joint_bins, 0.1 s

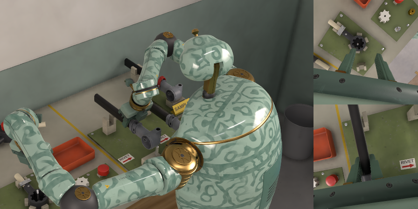R joints 114 12 -90 123 -145 128 83, 420 -27 115, 39 -13 -91, -33 -94 0, 19. L joints 123 71 -94 97 -108 117 -94, 496 369 175, 2 -26 -97, -100 -9 0, 45. Torso joints 214. Base. Camera -314 1228 1249, 36 -73 -59, -88 -48 5

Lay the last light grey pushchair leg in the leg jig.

129 128 127 127 130 126 129 1 129 128 128 128 128 129 128 104 127 128 128 128
